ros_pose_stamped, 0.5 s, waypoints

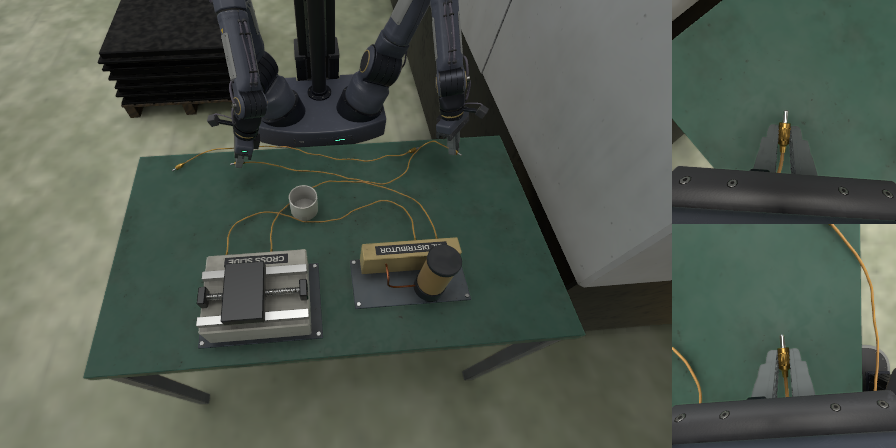R 339 -267 932, 2 -34 -94, -100 -7 0, 12. L 343 403 931, 24 25 -94, 71 -70 0, 12. Base. Camera 1097 -37 1785, -51 5 -86, 9 100 0
right_pose: {position: {x: 0.3390, y: -0.2671, z: 0.9325}, orientation: {x: 0.720, y: -0.672, z: 0.127, w: 0.119}}
right_gripper: {position: 0.0119}
left_pose: {position: {x: 0.3429, y: 0.4031, z: 0.9314}, orientation: {x: -0.908, y: -0.381, z: -0.160, w: 0.069}}
left_gripper: {position: 0.0119}
base: {forward: 0.0000, left: 0.0000, turn_left: 0.000}

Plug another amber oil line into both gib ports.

right_pose: {position: {x: 0.4430, y: -0.2547, z: 0.9386}, orientation: {x: 0.886, y: -0.428, z: 0.161, w: 0.074}}
right_gripper: {position: 0.0000}
left_pose: {position: {x: 0.4433, y: 0.2858, z: 0.9372}, orientation: {x: -0.957, y: -0.229, z: -0.172, w: 0.042}}
left_gripper: {position: 0.0000}
base: {forward: -0.0001, left: 0.0000, turn_left: 0.000}
